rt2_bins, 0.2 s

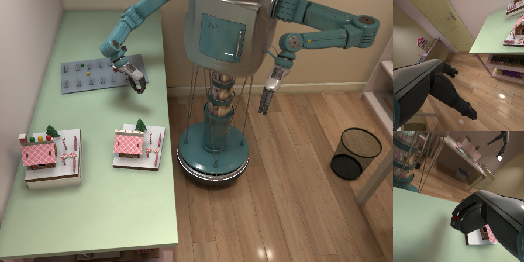R 377 -288 112, 1 6 -100, 9 99 6, 9, tips 15 36 123, 23 60 125, 6 59 124. L 412 294 313, 0 0 -100, -100 0 0, 96, tips 15 12 123, 21 -106 124, 4 -106 125. Base. Camera 1407 399 1162, -64 -24 -73, -41 91 6

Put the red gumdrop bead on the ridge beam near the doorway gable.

0 158 147 137 130 130 105 255 128 128 128 128 128 128 128 129 129 128 128 128 128 128 128 0 128 128 128 128 128 128 128 128 128 128 128 128
